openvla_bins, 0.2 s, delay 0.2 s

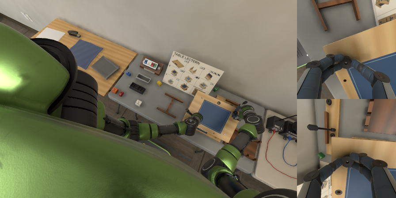R 607 94 881, 16 13 98, -30 95 -7, 15, tips 0 -17 144, 12 16 145, -12 16 145. L 319 139 926, 15 11 98, 79 -61 -5, 15, tips 0 18 144, 12 -14 145, -12 -15 144. Base. Camera 1792, 0 -41 -91

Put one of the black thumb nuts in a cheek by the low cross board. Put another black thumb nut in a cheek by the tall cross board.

128 128 128 127 127 128 1 128 127 129 128 129 129 128 128 128 128 128 128 128 128 128 0 128 128 128 128 128 128 128 128 128 128 128 128
